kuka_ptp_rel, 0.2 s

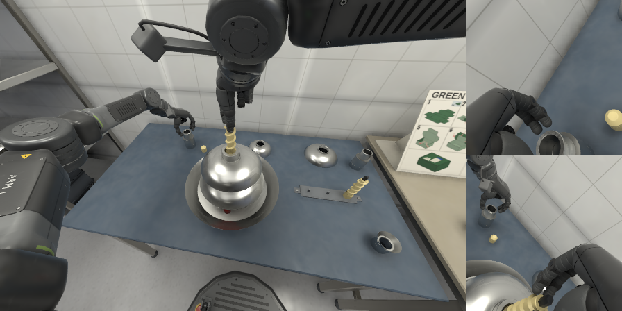R joints 141 11 -99 101 96 -71 76, 436 81 353, 0 0 -100, 96 29 0, 18, tips 16 29 124, 24 61 126, 6 63 125, -10 42 56, -22 42 51. L joints 99 42 -105 50 119 -46 -32, 691 350 99, 0 0 -100, -87 49 0, 48, tips 15 -16 124, 24 -78 126, 6 -78 125, -10 -40 66, -21 -39 60. Torso joints 196. Base. Head 10 39. Camera 150 17 558, 66 13 -74, 17 -98 -2

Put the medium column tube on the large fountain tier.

R: PTP_REL {A1 -0.24, A2 0.00, A3 -0.20, A4 0.51, A5 -0.46, A6 0.24, A7 0.55}
R: GRIP(3.5)
L: PTP_REL {A1 -0.34, A2 0.09, A3 0.12, A4 0.02, A5 -0.01, A6 0.23, A7 -0.17}
L: GRIP(47.8)
